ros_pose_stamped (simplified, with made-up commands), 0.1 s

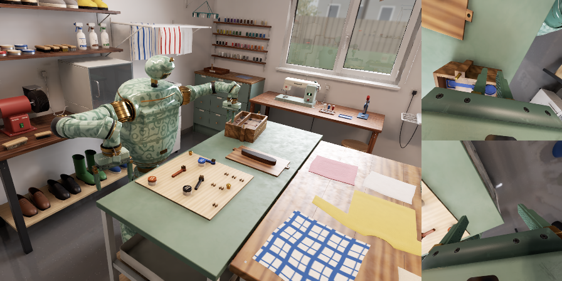R 432 -527 175, 1 0 -100, -21 -98 0, 110. L 351 413 146, 1 0 -100, -99 -13 -1, 21. Base. Camera 1188 -1018 757, -51 75 -42, 81 59 7
right_pose: {position: {x: 0.4319, y: -0.5270, z: 0.1745}, orientation: {x: -0.995, y: 0.103, z: -0.004, w: 0.001}}
right_gripper: {position: 0.1100}
left_pose: {position: {x: 0.3507, y: 0.4130, z: 0.1461}, orientation: {x: -0.752, y: 0.659, z: -0.004, w: 0.005}}
left_gripper: {position: 0.0207}
base: {forward: 0.0000, left: 0.0000, turn_left: 0.000}

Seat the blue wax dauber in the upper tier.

right_pose: {position: {x: 0.4324, y: -0.5267, z: 0.1744}, orientation: {x: -0.995, y: 0.103, z: -0.004, w: 0.002}}
left_pose: {position: {x: 0.3510, y: 0.4131, z: 0.1460}, orientation: {x: -0.752, y: 0.659, z: -0.003, w: 0.004}}
base: {forward: -0.0027, left: -0.0475, turn_left: -0.010}
